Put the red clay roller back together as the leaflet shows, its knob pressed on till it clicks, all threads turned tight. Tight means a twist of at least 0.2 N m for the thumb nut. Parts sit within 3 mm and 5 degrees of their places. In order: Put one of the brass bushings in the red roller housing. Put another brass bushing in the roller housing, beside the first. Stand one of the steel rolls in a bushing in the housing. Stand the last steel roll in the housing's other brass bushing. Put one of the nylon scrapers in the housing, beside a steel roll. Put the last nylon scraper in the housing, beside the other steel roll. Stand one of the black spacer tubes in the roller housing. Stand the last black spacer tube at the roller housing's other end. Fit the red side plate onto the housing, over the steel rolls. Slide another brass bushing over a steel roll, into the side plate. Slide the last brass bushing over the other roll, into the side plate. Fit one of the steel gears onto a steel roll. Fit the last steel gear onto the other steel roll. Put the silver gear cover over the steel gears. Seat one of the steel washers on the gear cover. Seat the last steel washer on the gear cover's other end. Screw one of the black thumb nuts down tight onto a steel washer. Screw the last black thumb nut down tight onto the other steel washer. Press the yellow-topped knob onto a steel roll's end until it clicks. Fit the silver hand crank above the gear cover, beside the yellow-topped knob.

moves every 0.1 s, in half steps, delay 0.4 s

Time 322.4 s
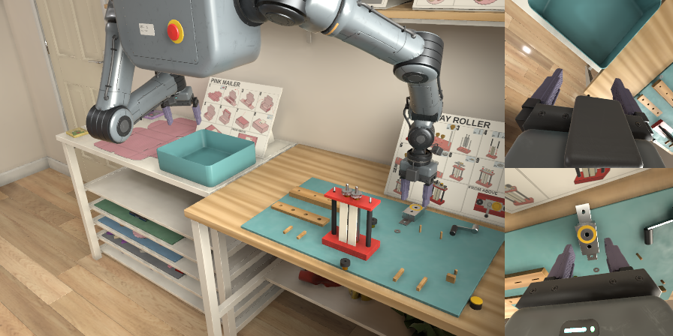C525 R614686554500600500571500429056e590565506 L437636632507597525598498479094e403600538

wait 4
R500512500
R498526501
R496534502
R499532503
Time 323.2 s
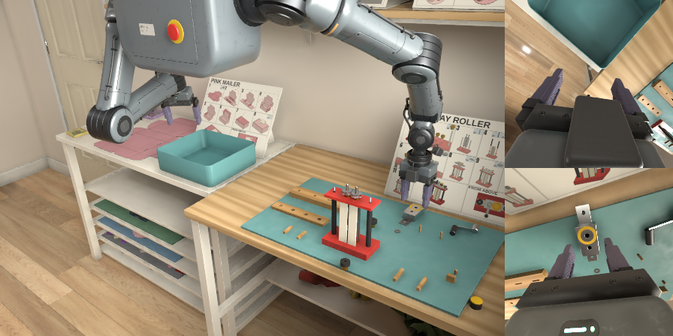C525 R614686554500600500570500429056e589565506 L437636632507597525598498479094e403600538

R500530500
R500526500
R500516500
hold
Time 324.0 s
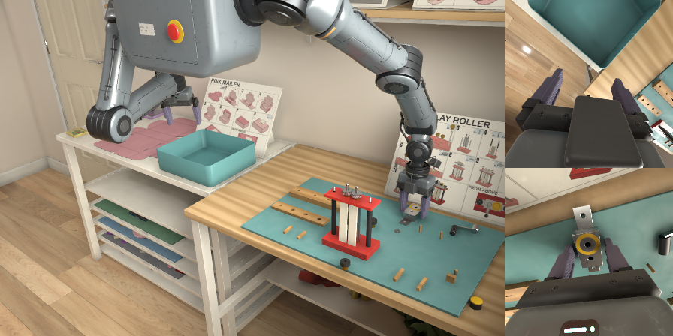C525 R614696554500600500570500429056e582572514 L437636632507597525598498479094e403600538

R500500500500500500460
R500500500500500500460
hold
hold
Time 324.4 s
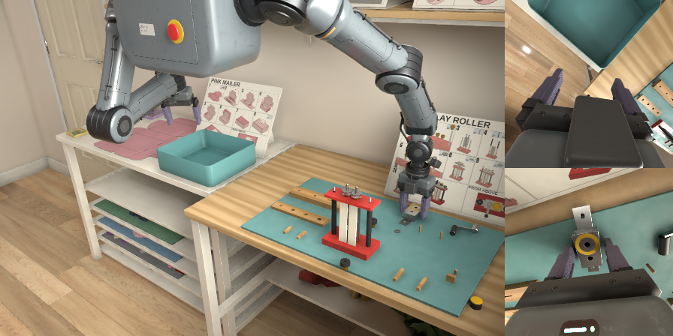C525 R614696554500600500570500429052e582572514 L437636632507597525598498479094e403600538

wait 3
R500484500500504500500
R497468497500512500500
R484452483500526500500
R464444472500542500500
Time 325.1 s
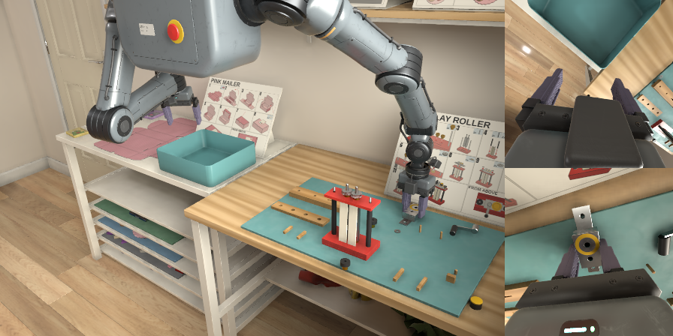C525 R614696554500600500570500429040e582572514 L437636632507597525598498479094e403600538

R451436462500550500500e540460409
R444434461501554502500
R443432459501556502500
R442434455499556503500
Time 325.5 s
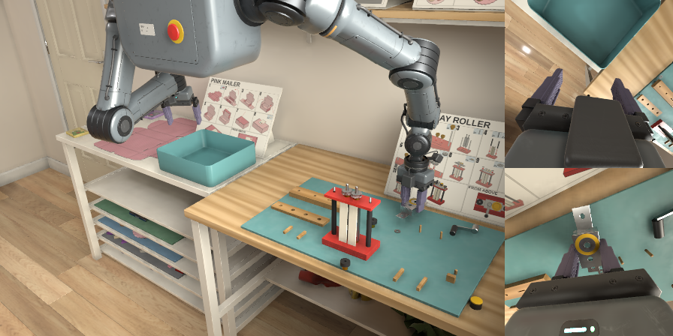C525 R611688552500600500559500420040e588568506 L437636632507597525598498479094e403600538

R439434454499556503500
R437432455499554503500
R437428453498554501500
R434428452498552501500
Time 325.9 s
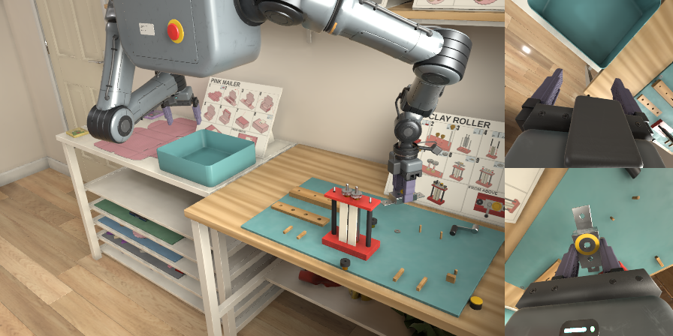C525 R600673543501600501522500402040e595560485 L437636632507597525598498479094e404600538

R432430453501550502500
R428436454501548502500
R429450461499544503500
R431464471499538503500
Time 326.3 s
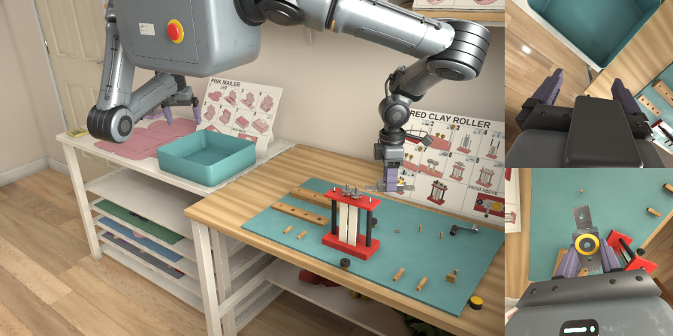C525 R586658533501600500480500402040e596554470 L437636632507597525598498479094e404600538

R430480480498532501500
R435496486498524501500
R451512493499516503500
R474520496500510500500e500510511
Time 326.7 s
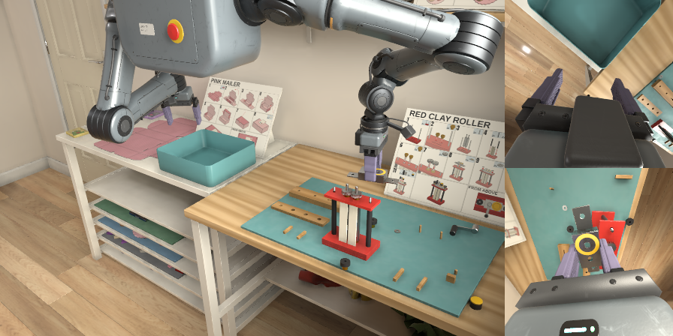C525 R571645524501600501448501414040e595549460 L437636632507597525598498479094e404600538

R490516498
R498506501500502500500
hold
hold
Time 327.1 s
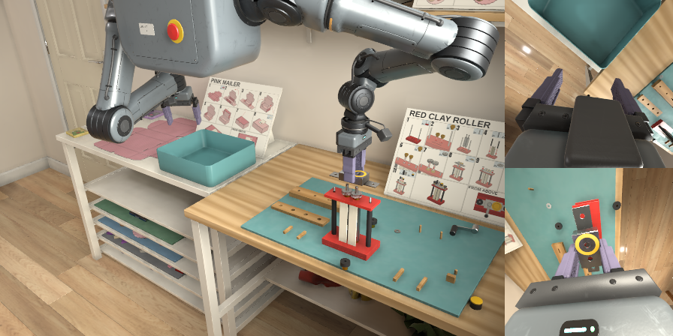C525 R559645521500600500435500424040e594551461 L437636632507597525598498479094e403600538

hold
hold
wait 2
R498502501502500499500
R498504501
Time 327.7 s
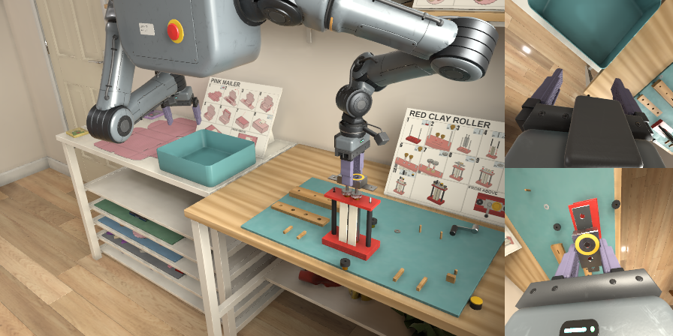C525 R559646521500600500434500425040e594552462 L437636632507597525598498479094e403600538

R498506501
R501506502
R500508500
R499510498
R500510500
R500510500
